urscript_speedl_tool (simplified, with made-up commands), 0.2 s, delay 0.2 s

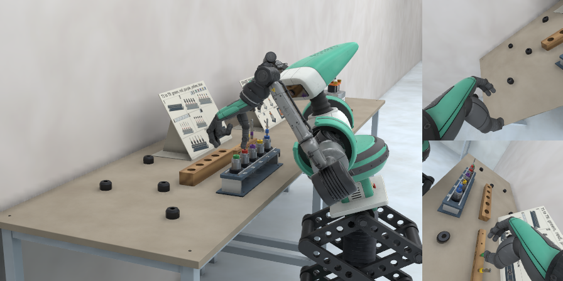R 188 482 2520, -1 100 -1, -69 -2 -72, 29, tips 16 25 124, 24 69 126, 6 69 126, -10 40 66, -21 39 60. L 52 414 1635, 0 100 1, 96 1 -29, 60, tips 15 -9 124, 24 -84 125, 7 -84 125, -10 -41 66, -22 -39 60. Base. Camera 1473, 0 24 97, 100 0 0

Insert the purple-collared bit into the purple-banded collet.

right: speedl(in_tool([-0.164, -0.102, 0.088, 0.04, -0.01, 0.63]), a=5)
right: rq_move(178)
right: set_thumb([0.000, 0.000, 0.000])
right: set_index([0.000, 0.000, 0.000])
right: set_middle([0.000, 0.000, 0.000])
right: set_ring([0.000, 0.000, 0.000])
right: set_little([0.000, 0.000, 0.000])
left: speedl(in_tool([0.000, 0.000, 0.000, 0.00, 0.00, 0.00]), a=5)
left: rq_move(96)
left: set_thumb([0.000, 0.000, 0.000])
left: set_index([0.000, 0.000, 0.000])
left: set_middle([0.000, 0.000, 0.000])
left: set_ring([0.000, 0.000, 0.000])
left: set_little([0.000, 0.000, 0.000])
set_base([0.000, 0.000, 0.00])
